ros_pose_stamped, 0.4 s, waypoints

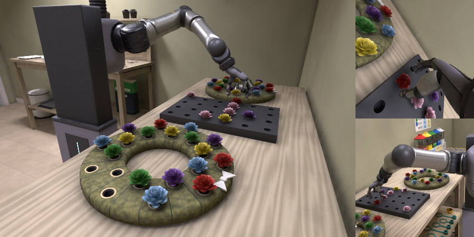R 170 -572 933, 0 0 -100, 12 -99 0, 59, tips 13 3 105, 20 75 105, 5 75 105, -8 34 55. Base. Camera -698 -695 1177, 84 38 -39, 41 -91 1
pose: {position: {x: 0.1705, y: -0.5721, z: 0.9329}, orientation: {x: -0.998, y: -0.061, z: 0.002, w: 0.000}}
gripper: {position: 0.0594}
thumb: {thumb_x: 0.0129, thumb_y: 0.0031, thumb_z: 0.1045}
index: {index_x: 0.0201, index_y: 0.0751, index_z: 0.1054}
middle: {middle_x: 0.0053, middle_y: 0.0752, middle_z: 0.1052}
ring: {ring_x: -0.0084, ring_y: 0.0337, ring_z: 0.0553}
base: {forward: 0.0000, left: 0.0000, turn_left: 0.000}

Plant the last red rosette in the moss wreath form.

pose: {position: {x: 0.1707, y: -0.5716, z: 0.9083}, orientation: {x: -0.998, y: -0.061, z: 0.002, w: 0.000}}
gripper: {position: 0.0457}
thumb: {thumb_x: 0.0130, thumb_y: 0.0108, thumb_z: 0.1045}
index: {index_x: 0.0201, index_y: 0.0672, index_z: 0.1054}
middle: {middle_x: 0.0052, middle_y: 0.0673, middle_z: 0.1052}
ring: {ring_x: -0.0084, ring_y: 0.0336, ring_z: 0.0554}
